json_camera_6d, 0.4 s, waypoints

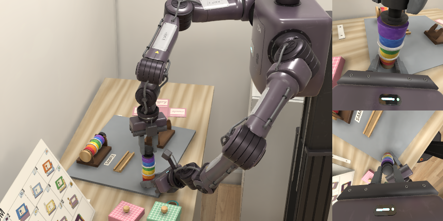R -58 126 1798, -1 86 51, 94 -16 29, 30. L -57 236 1861, -68 16 72, 63 -39 68, 42. Base. Camera 1171, 1 -86 -50
{"right": {"position": [-0.058, 0.126, 1.798], "rotation": [-0.331, -0.480, 0.812, 0.944, -0.161, 0.289], "gripper": 0.030}, "left": {"position": [-0.057, 0.236, 1.861], "rotation": [-0.385, -0.908, -0.164, 0.627, -0.388, 0.675], "gripper": 0.042}, "base": [0.000, 0.000, 0.000]}

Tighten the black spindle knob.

{"right": {"position": [-0.057, 0.127, 1.799], "rotation": [0.482, -0.442, 0.757, 0.876, 0.249, -0.412], "gripper": 0.029}, "left": {"position": [-0.057, 0.236, 1.861], "rotation": [-0.388, -0.906, -0.167, 0.625, -0.392, 0.675], "gripper": 0.033}, "base": [0.000, 0.000, 0.000]}
